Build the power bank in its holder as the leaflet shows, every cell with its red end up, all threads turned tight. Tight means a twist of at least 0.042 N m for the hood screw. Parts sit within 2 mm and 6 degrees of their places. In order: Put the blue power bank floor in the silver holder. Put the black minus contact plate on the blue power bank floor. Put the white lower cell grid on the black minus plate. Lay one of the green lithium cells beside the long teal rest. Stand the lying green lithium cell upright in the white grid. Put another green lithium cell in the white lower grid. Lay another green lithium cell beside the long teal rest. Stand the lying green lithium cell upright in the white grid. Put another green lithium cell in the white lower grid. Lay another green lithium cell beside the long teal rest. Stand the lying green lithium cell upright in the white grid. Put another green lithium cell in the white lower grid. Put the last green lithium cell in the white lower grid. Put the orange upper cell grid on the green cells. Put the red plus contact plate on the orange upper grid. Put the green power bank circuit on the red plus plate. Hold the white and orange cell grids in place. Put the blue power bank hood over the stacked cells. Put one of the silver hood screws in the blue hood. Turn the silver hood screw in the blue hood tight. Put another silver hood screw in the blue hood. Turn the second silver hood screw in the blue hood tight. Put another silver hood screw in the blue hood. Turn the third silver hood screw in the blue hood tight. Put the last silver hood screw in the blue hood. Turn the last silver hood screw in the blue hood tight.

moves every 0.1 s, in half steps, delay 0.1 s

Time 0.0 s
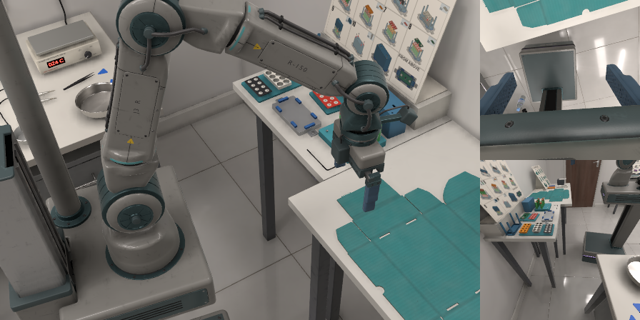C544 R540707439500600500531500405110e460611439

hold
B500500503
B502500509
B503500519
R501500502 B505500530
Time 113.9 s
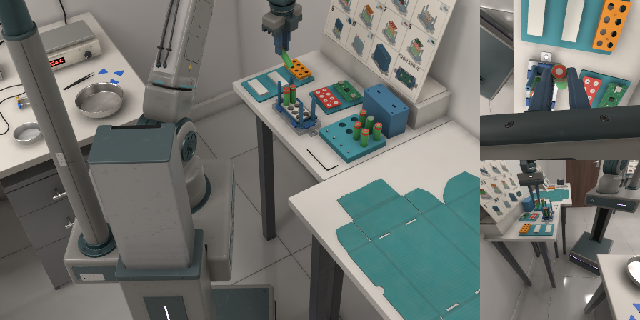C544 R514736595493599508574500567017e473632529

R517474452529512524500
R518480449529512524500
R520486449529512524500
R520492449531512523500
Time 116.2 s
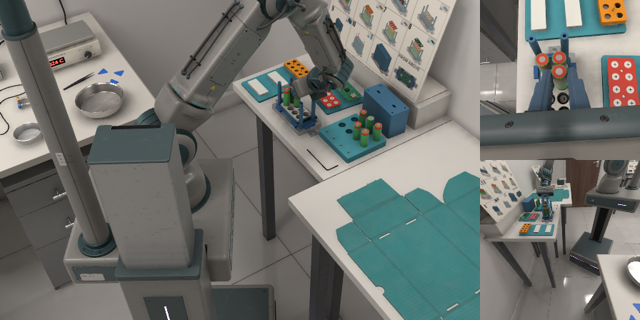C544 R523755573465571562587500549017e506639505

R499510498
R499512498
R500512500
hold
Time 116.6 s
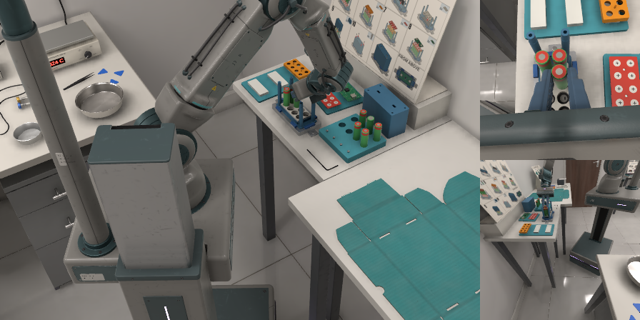C544 R522757573465570562587500549017e508641506

hold
hold
hold
hold
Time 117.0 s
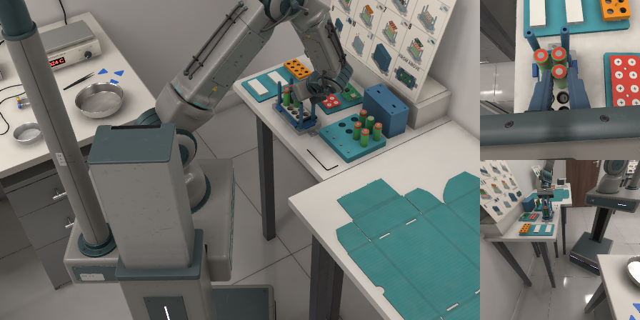C544 R523758573465571562587500549017e508641506

hold
hold
hold
hold
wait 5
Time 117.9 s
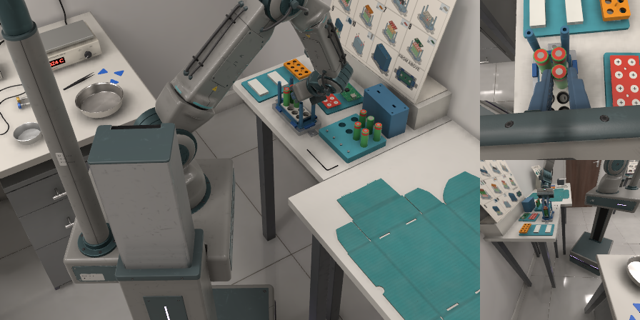C544 R523757573465571562587500549017e508641506

hold
R500500500500500500510
R500500500500500500504
hold
hold
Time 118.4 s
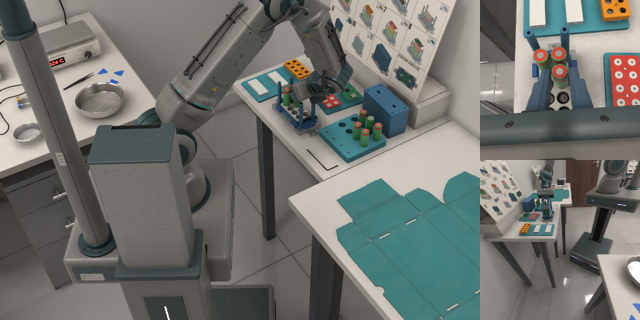C544 R523758573465571562587500549021e508641506

hold
R500490500
R500478500
R499466498498500501500
R501458497497502499500
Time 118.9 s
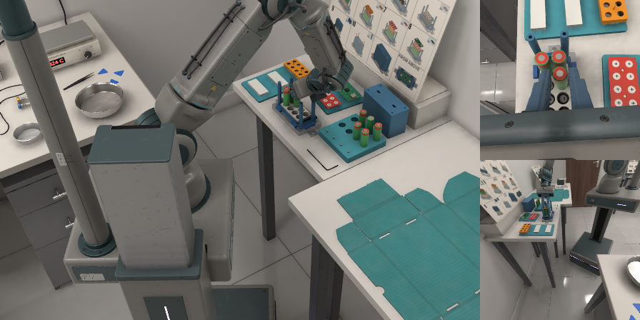C544 R523754573465571562587500549021e506638505

R516462492491506495500
R534470482482510491503
R551480472475514489500
R560486468473516489500
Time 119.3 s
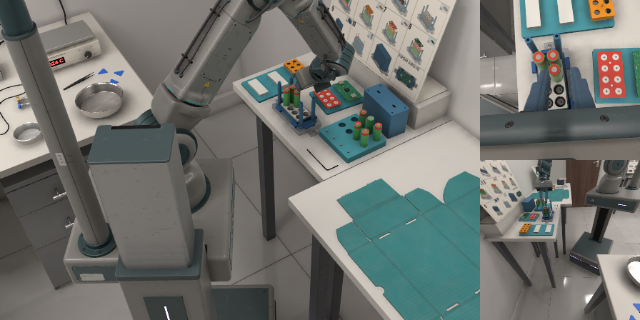C544 R529747570473579555590501543024e498632505

R563494464470518488500
R565498463470518488504
R565502463471518489500
R565504465469518490500
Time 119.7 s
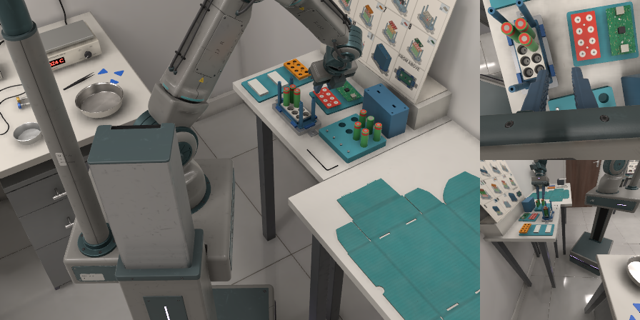C544 R542746562487591540595501530028e494631509

R565508465467518491500
R564510466468518493500
R561514465470518492500
R559518466471516494500
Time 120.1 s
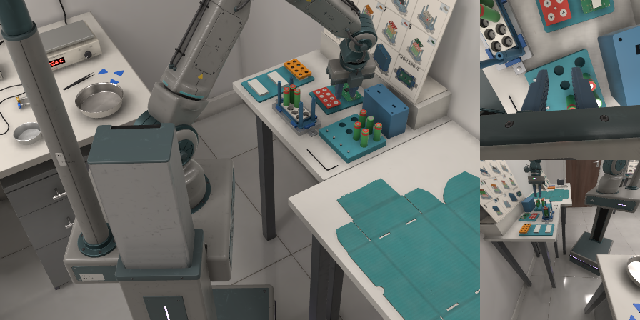C544 R556748555496598519598500518028e494636518

R549520473473514495500
R539524480477512498500e509540547
R525522486481510498500
R513518494488506499500
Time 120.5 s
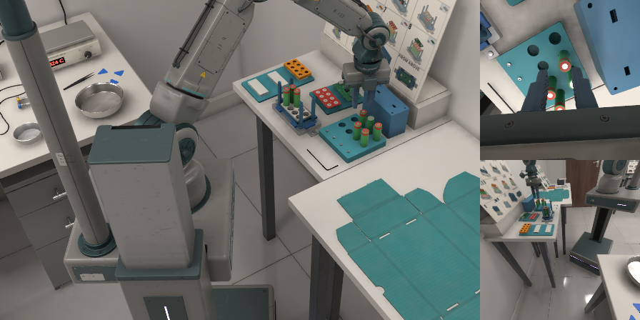C544 R564753551499600503600500509028e496644527

R505510497
R501506497
hold
hold
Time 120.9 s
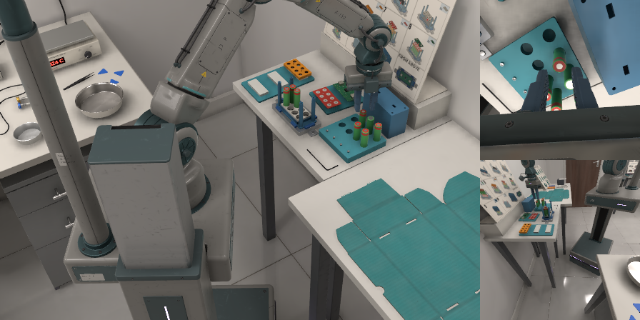C544 R565755550500600501600500508028e496645528

hold
R500512500
R500526500
R500532500498502501500
R500528500
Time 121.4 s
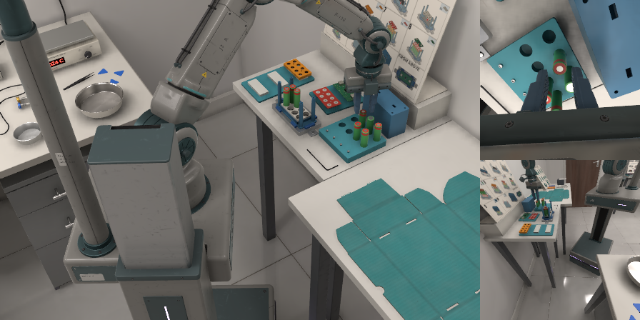C544 R565758550500600501600500508028e498647529

R500516500
R500506500
hold
hold
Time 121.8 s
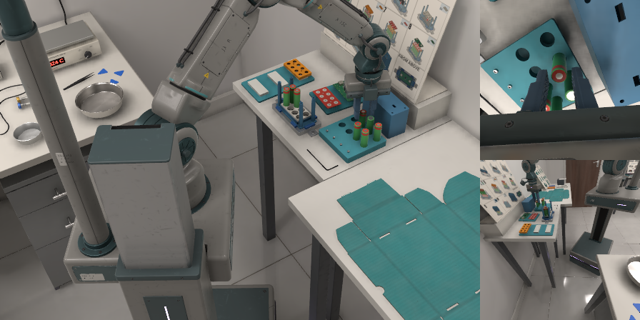C544 R565761550500600500600500507028e499648530

R500500500500498500472
hold
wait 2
R500496500
R500484500
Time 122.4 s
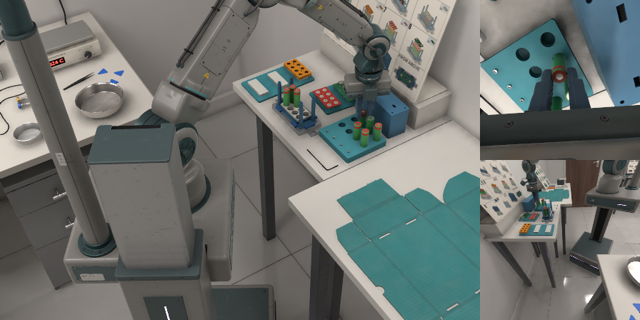C544 R565761550500600500600500508017e499648529

R500470500
R498448501500502500500
R496432500
R477426508500508500500
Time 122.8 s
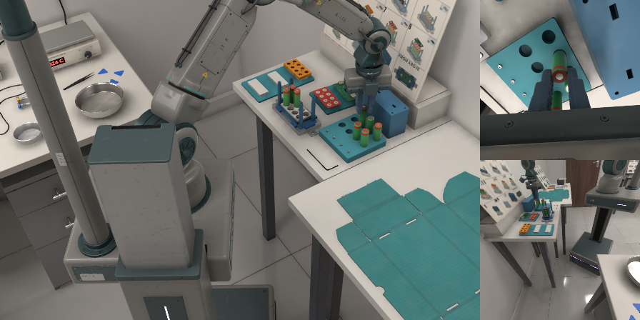C544 R565753551500600500600500507017e495643527

R456432518500514500500
R431442528500516500500
R417452534500518500500
R408462539500518500500
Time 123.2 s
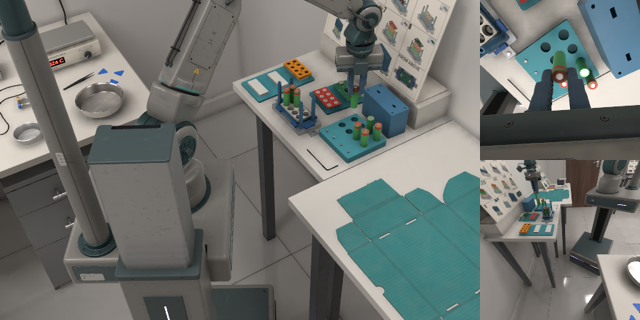C544 R554740555500600500600500498017e482634525

R404470540498518501500e425468500
R401478539498518501500e428474501
R401484539501518502500
R411492537501516502500
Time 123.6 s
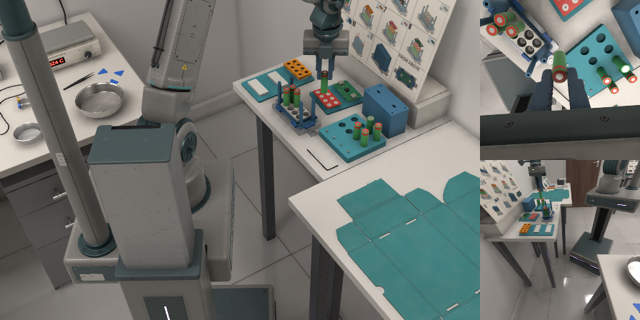C544 R534734563500600500599500484017e467628524

R424498531500514500500
R443506524500512500500
R459514517500508500500
R477522508
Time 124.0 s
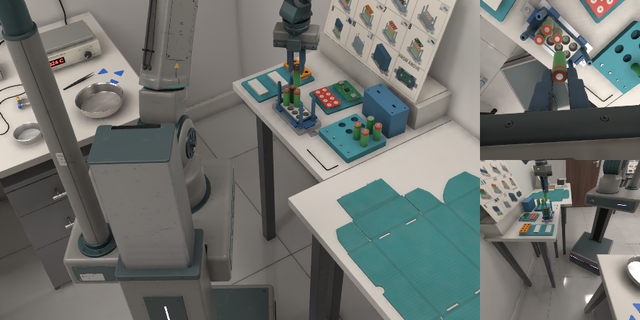C544 R519734568500600500597500474017e460626524

R491530504501502502500
R498540501
R502550499
R500560500
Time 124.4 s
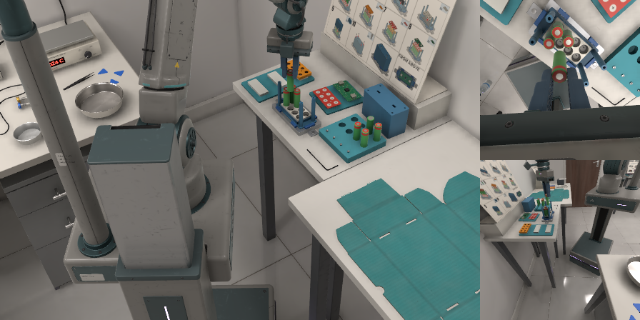C544 R517741569499600500596501473017e462629528

R500562500
R500550500
R502534499
R500516500
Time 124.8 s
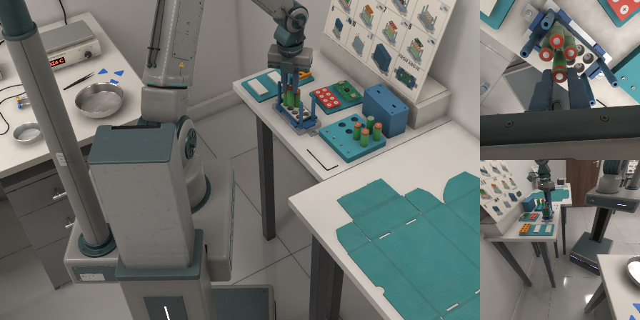C544 R517753569499600500596501473017e466633533

R500504500
hold
hold
R500500500
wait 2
R500502500
R498504501
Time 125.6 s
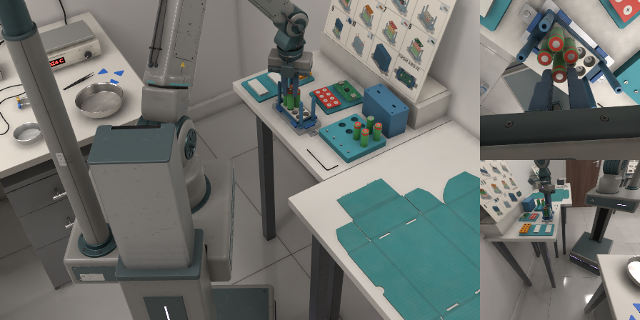C544 R517754569499600500596501473017e466633533

R498508501
R500510500
R502510499
R500510500
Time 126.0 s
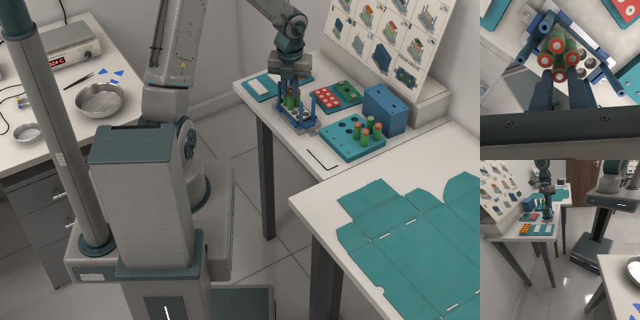C544 R517756569499600500596501473017e466634534

R500510500
hold
hold
hold
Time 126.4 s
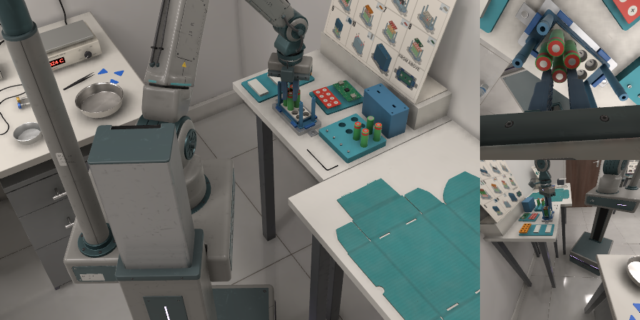C544 R517758569499600500596501473017e467635534

hold
hold
hold
hold
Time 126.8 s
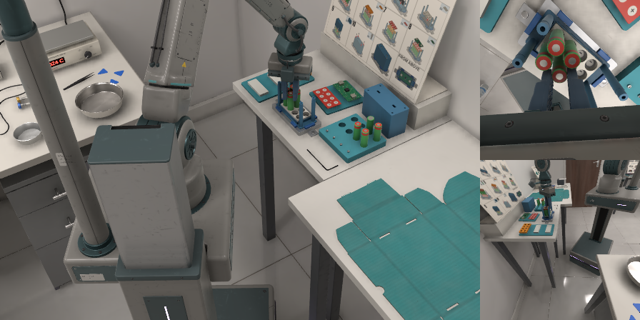C544 R517758569499600500596501473017e467635534

hold
hold
hold
hold
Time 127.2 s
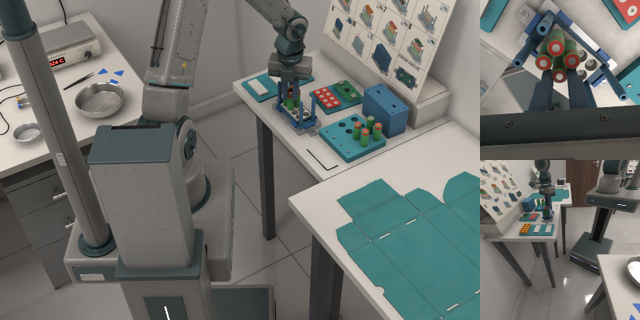C544 R517758569499600500596501473017e467635534

hold
hold
hold
hold
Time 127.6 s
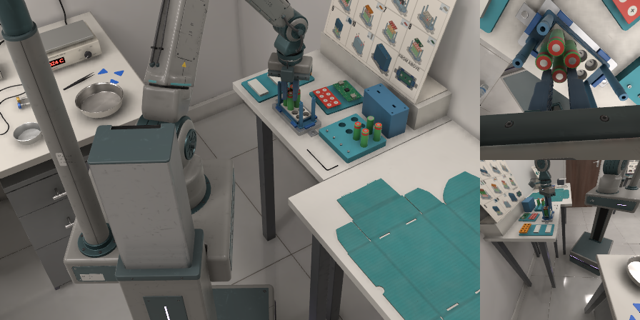C544 R517758569499600500596501473017e467635534

hold
hold
hold
hold
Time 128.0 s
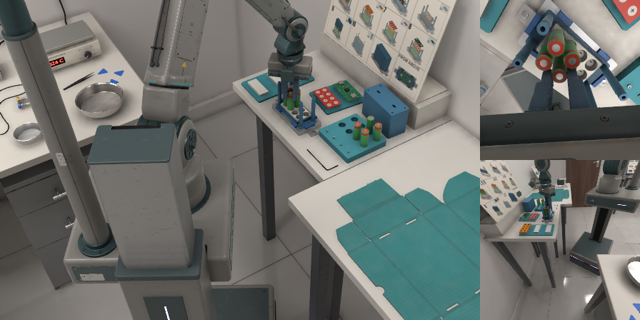C544 R517758569499600500596501473017e467635534

hold
hold
hold
hold
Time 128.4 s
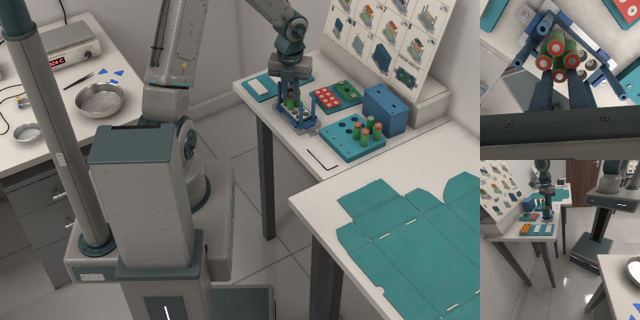C544 R517758569499600500596501473017e467635534

hold
hold
hold
hold
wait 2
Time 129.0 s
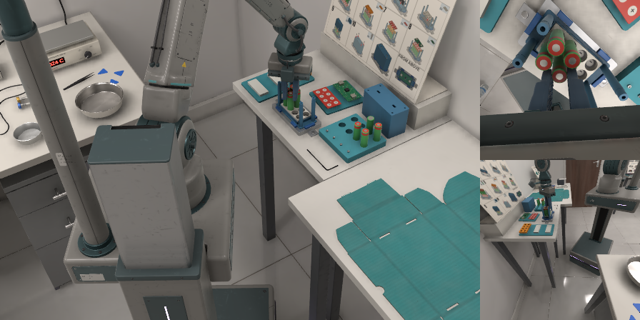C544 R517758569499600500596501473017e467635534

hold
hold
hold
hold
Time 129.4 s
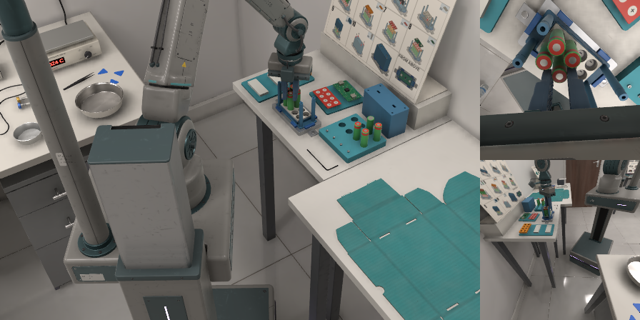C544 R517758569499600500596501473017e467635534

hold
hold
hold
hold
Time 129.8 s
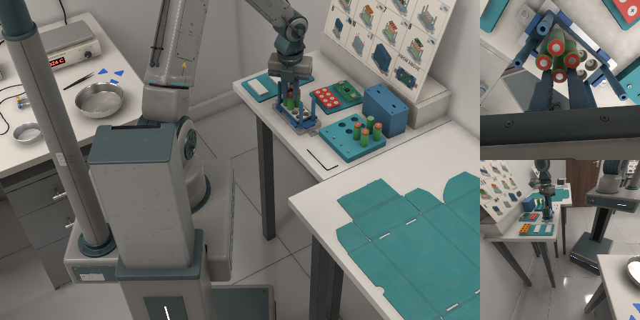C544 R517758569499600500596501473017e467635534

hold
hold
hold
hold
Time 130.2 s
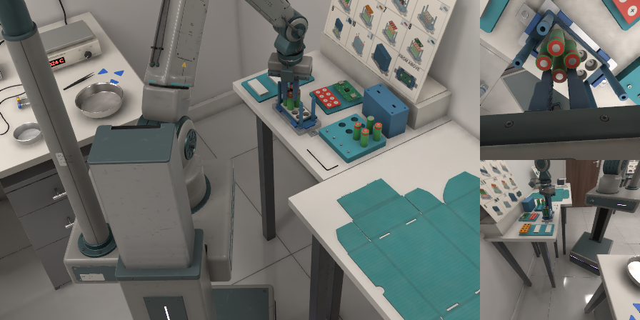C544 R517758569499600500596501473017e467635534

hold
hold
hold
hold
hold
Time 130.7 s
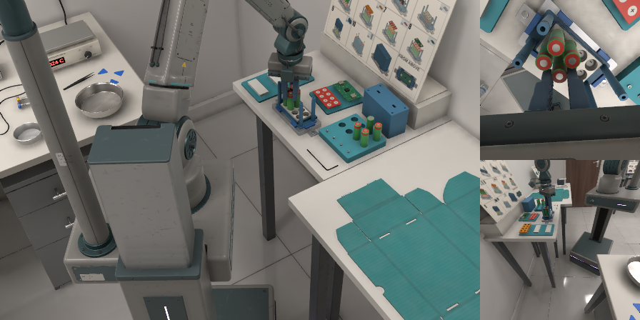C544 R517758569499600500596501473017e467635534

hold
hold
hold
hold
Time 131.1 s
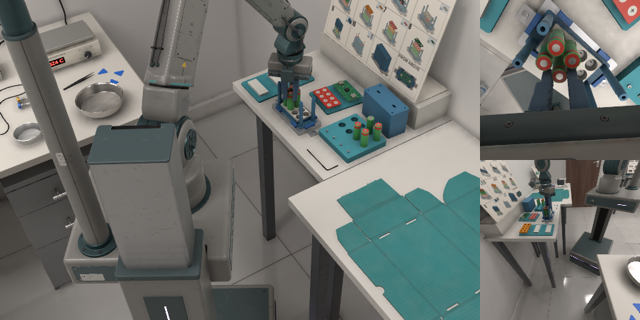C544 R517758569499600500596501473017e467635534

hold
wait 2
R500500500500500500510
R500500500500500500504
hold
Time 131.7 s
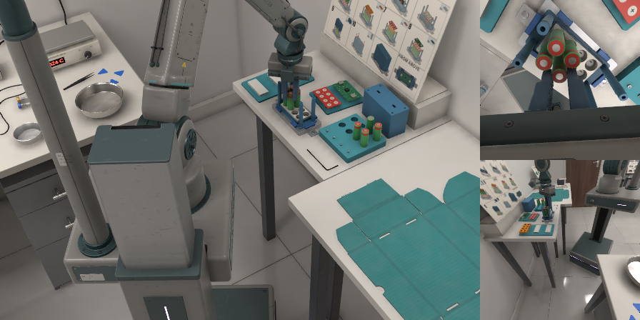C544 R517758569499600500596501473027e467635534

R500490500
R500478500
R504468498496498500500
R510466493492494502500e488494499
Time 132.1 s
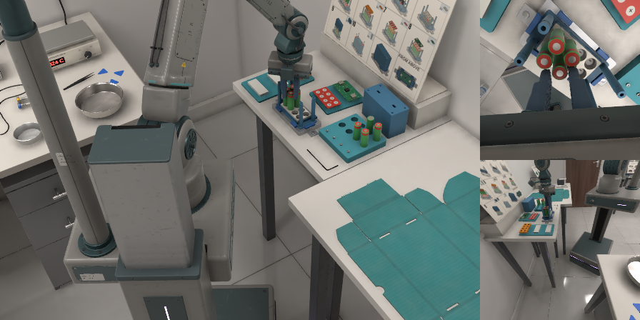C544 R517755569499600500596501473021e466633533

R527470487486486504500e499506507
R545476479480480505503e516516515
R557486471476476505500
R563490469473474504500
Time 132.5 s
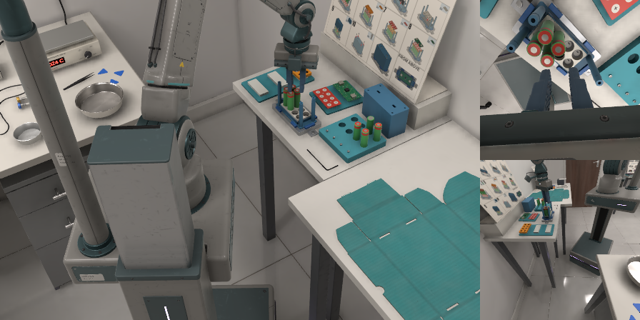C544 R524749566498599489599500484024e468636536

R564494468472474502500
R565496470473474499503
R564500468473472499500
R563500469473472499500
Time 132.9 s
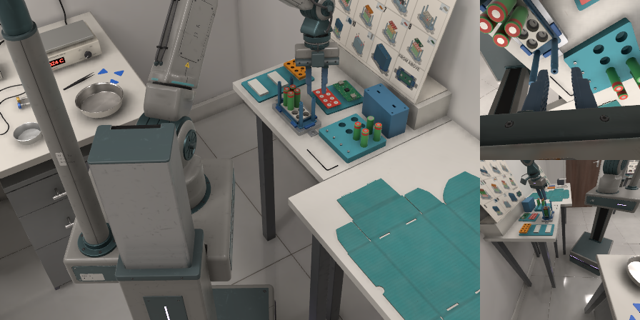C544 R538748560501595469600500503027e474643541

R563502469474474497500
R563504470473474495500
R564506468474474492500
R564508468474472492500e508542527
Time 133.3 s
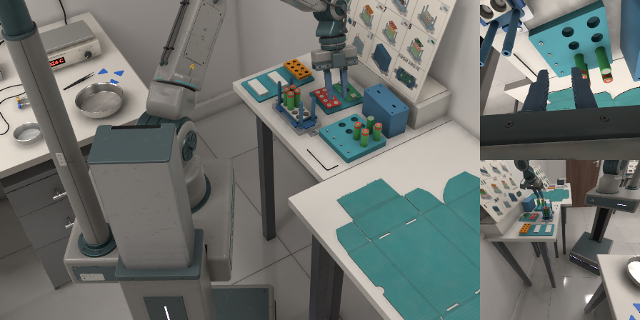C544 R551748553511587453597500523027e479651546

R563510469474472492500
R560514472475474489500
R553518475480478490500
R542522481482480491500
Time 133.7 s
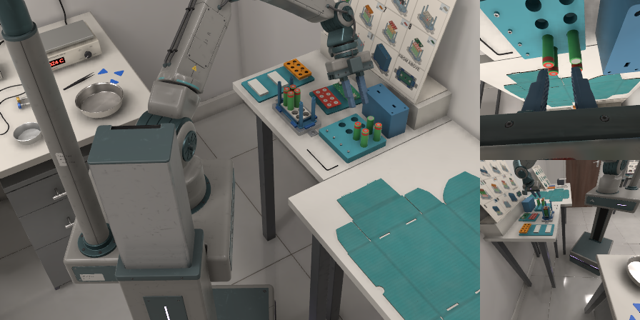C544 R564751547527577442591499541027e480660551

R524522489488486493500
R509522496494492496500
R504514498497496499500
hold
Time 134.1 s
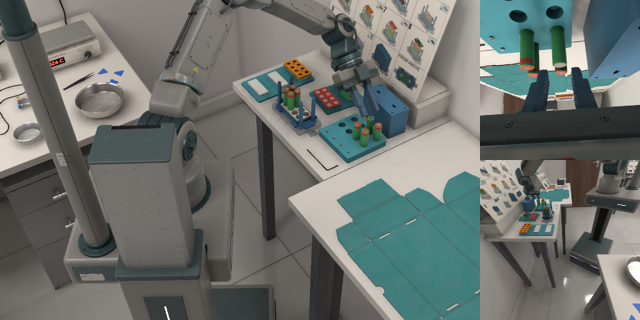C544 R569756545535571439587499549027e480665554

hold
hold
R500512500
R501524502
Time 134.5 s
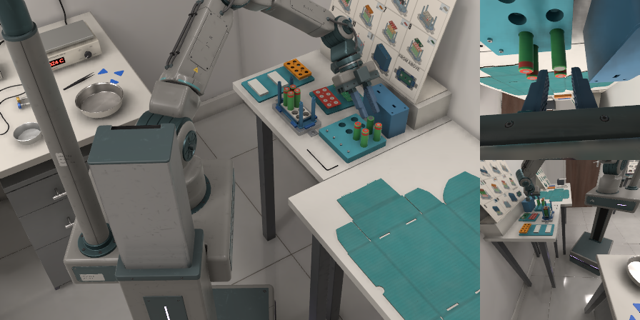C544 R569757545535571439587499549027e481665554

R501530502
R500526500
R499516498
hold
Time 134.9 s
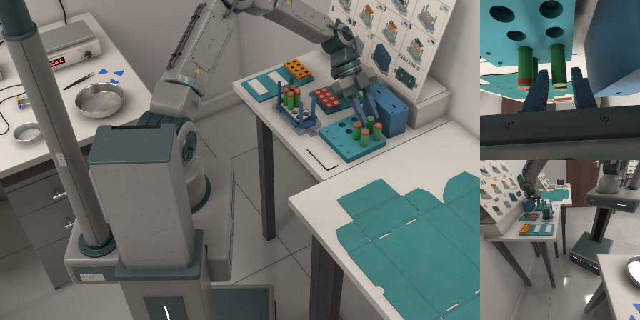C544 R569762545535571439587499549027e482669555

hold
hold
R500500500500500500473
hold
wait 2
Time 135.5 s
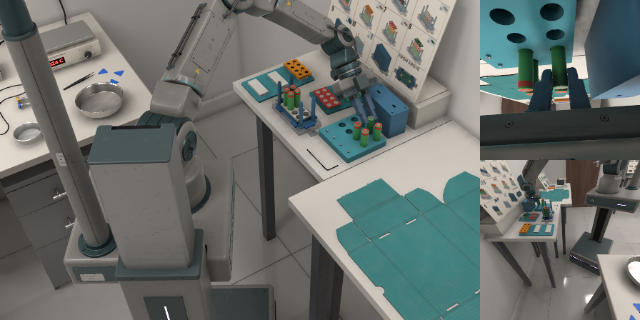C544 R569762545535571439587499549017e482669555

R500492500
R500478500
R500462500
R498452501502500499500
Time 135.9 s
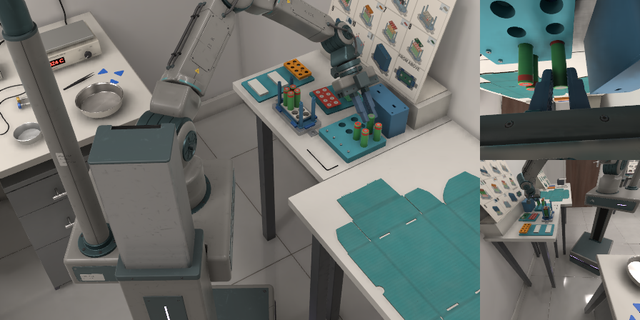C544 R569758545535571439587499549016e481666554

R491454509508498503500
R478466524515494508500
R467478538523490516500
R461488549528488518500
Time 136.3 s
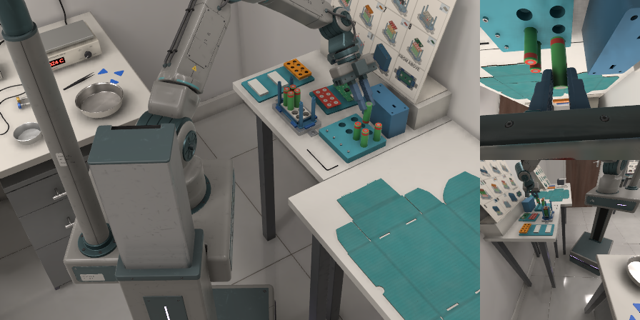C544 R565751549533579448585499553016e479656549

R457492553532488521500
R453496555532488521500
R453496555532488521500
R455498554531488523500
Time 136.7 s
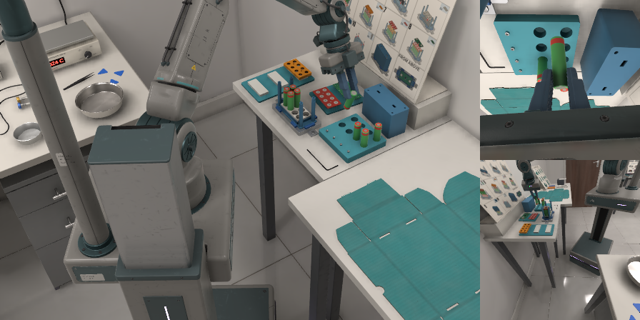C544 R555749561524592469580499560016e479645540

R455500554529488524500
R456502556529488524500e516478468
R454502557529488524500e520484471
R454502557530488526500e524488471
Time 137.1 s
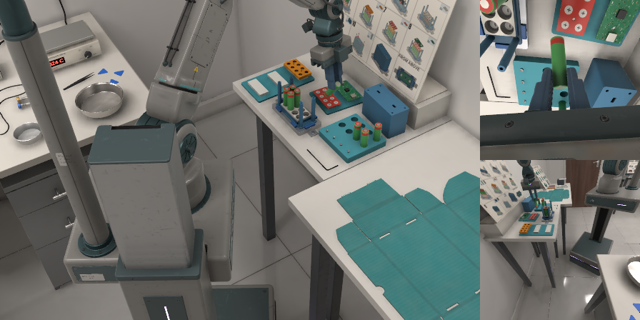C544 R545749572509599491575500567016e483640533

R455504554528488527500
R455506554528488527500
R453508555528488527500
R455508554526488528500
